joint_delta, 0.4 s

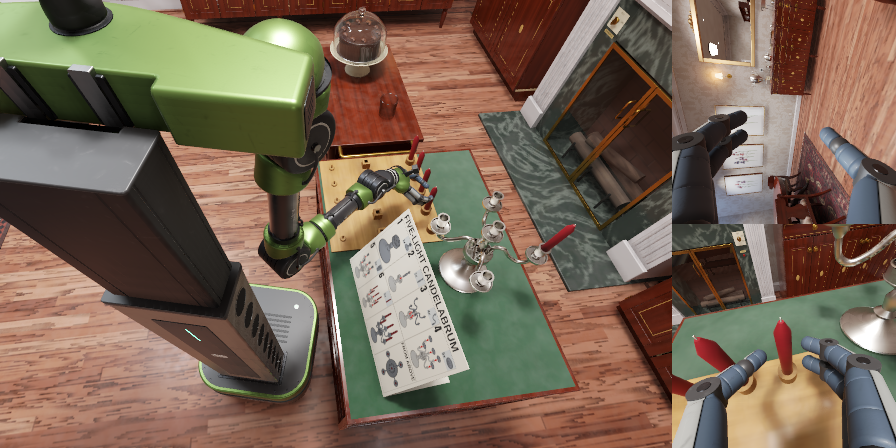R joints 37 -15 106 -9 -24 120, 392 -579 903, 7 -86 -50, -100 -8 0, 38, tips 0 -28 146, 12 27 147, -12 27 146. L joints 14 -19 140 0 -81 0, 501 326 1083, 95 24 -18, -17 -4 -98, 80, tips 0 49 146, 12 -48 147, -12 -48 147. Torso joints 674. Base. Camera -347 -345 1817, 53 5 -85, 12 -99 2

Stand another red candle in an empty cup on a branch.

R529522463563517432489t500506500i500495500m500495500 L500500500500500500501t500500500i500500500m500500500 B500500500
